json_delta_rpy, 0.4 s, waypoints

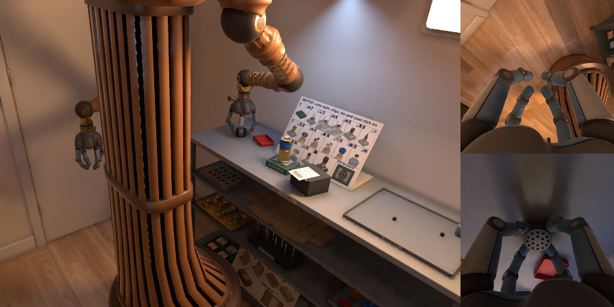R 574 243 829, 0 0 -100, 70 -72 0, 51, tips 0 -35 178, 37 0 178, 0 36 178, -35 0 178. L -115 559 702, 0 0 -100, 99 17 0, 30, tips 0 25 179, 24 0 179, 0 -25 179, -25 0 179. Base. Camera -652 -1023 1589, 60 66 -45, 76 -65 5

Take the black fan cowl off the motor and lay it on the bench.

{"right": {"position": {"x": 1.2, "y": -0.3, "z": 0.0}, "rotation": {"roll": 0.1, "pitch": -0.2, "yaw": 0.0}, "grip": 0.29, "thumb": {"thumb_x": 0.0, "thumb_y": -3.6, "thumb_z": 0.4}, "index": {"index_x": 2.8, "index_y": 0.0, "index_z": 0.6}, "middle": {"middle_x": 0.0, "middle_y": 3.2, "middle_z": 0.6}, "ring": {"ring_x": -3.2, "ring_y": -0.1, "ring_z": 0.4}}, "left": {"position": {"x": 0.0, "y": 0.2, "z": -0.1}, "thumb": {"thumb_x": 0.0, "thumb_y": -0.4, "thumb_z": 0.8}, "index": {"index_x": 0.1, "index_y": 0.0, "index_z": 0.4}, "middle": {"middle_x": 0.0, "middle_y": 0.4, "middle_z": 0.2}, "ring": {"ring_x": 0.4, "ring_y": 0.0, "ring_z": 0.2}}, "base": {"forward": 0.1, "left": 0.1, "turn_left": 0.0}}
